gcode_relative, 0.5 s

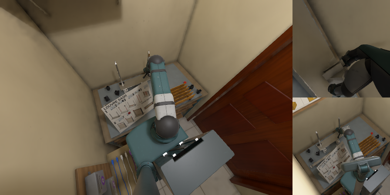R 704 -277 848, 1 -34 -94, 100 3 0, 50, tips 15 14 124, 24 79 125, 6 80 125. Base. Camera -1 140 1695, 45 -25 -86, -49 -87 0

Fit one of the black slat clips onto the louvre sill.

G91 G1 X-10.5 Y66.4 Z36.5 A9.5 B0.5 C-6.2 S50.4
M100 (index) 0.0 0.9 0.0
M100 (middle) 1.0 -0.8 0.0
